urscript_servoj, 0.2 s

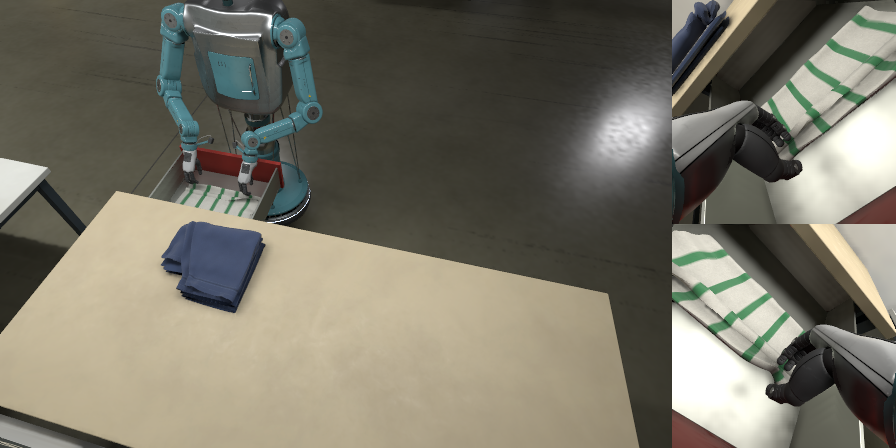R joints 18 23 -48 95 2 -67 51, 414 -132 713, -13 0 -99, 99 0 -13, 34, tips 15 23 124, 21 71 125, 4 72 126. L joints 17 20 -47 94 0 -68 51, 413 117 713, -13 0 -99, -99 0 13, 34, tips 15 -22 124, 21 -72 125, 4 -72 125. Torso joints 339. Base. Camera 1416 776 1951, -58 -15 -80, -26 97 1
servoj([0.3185, 0.4019, -0.8461, 1.6636, 0.0313, -1.1684, 0.8972]) # right
rq_move(165) # right
set_thumb([0.015, 0.023, 0.124]) # right
set_index([0.021, 0.071, 0.125]) # right
set_middle([0.004, 0.072, 0.126]) # right
servoj([0.3025, 0.3448, -0.8232, 1.6470, -0.0067, -1.1885, 0.8817]) # left
rq_move(164) # left
set_thumb([0.015, -0.022, 0.124]) # left
set_index([0.021, -0.072, 0.125]) # left
set_middle([0.004, -0.072, 0.125]) # left
set_torso([0.339])
set_base([0.000, 0.000, 0.0000])

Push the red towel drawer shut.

servoj([0.3092, 0.4218, -0.8360, 1.7550, 0.0171, -1.2247, 0.9007]) # right
rq_move(164) # right
set_thumb([0.015, 0.022, 0.124]) # right
servoj([0.2918, 0.3655, -0.8124, 1.7431, -0.0166, -1.2442, 0.8824]) # left
rq_move(162) # left
set_index([0.021, -0.071, 0.125]) # left
